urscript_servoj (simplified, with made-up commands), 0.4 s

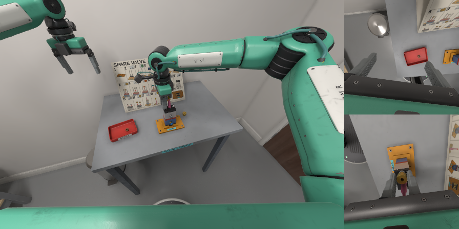R joints 109 13 -103 92 -72 81 -32, 555 35 166, 0 0 -100, 95 31 0, 24. L joints 124 50 -109 83 110 -100 31, 625 378 302, 0 0 -100, 0 -100 0, 110. Torso joints 588. Camera 136 1 530, 69 -1 -72, -1 -100 0
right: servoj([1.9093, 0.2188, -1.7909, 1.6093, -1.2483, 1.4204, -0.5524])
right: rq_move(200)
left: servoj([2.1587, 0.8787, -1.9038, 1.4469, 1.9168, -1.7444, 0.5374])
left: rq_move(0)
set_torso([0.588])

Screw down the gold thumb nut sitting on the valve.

right: servoj([1.9823, 0.1996, -1.8843, 1.5987, -1.1703, 1.3461, 0.3454])
right: rq_move(214)
left: servoj([2.1597, 0.8781, -1.9033, 1.4454, 1.9176, -1.7461, 0.5368])
set_torso([0.587])
